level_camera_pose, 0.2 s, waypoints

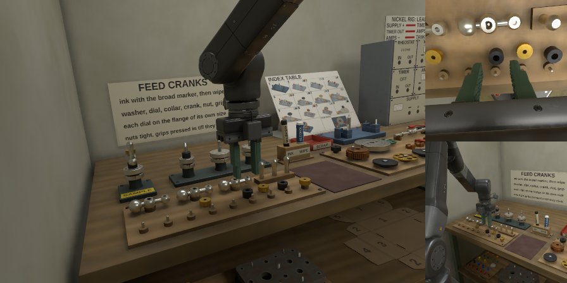R 58 198 552, 0 100 0, 93 0 37, 35. Camera 1129, -2 22 97, 100 8 0
R515550388500600500593500537035

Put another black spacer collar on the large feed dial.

hold
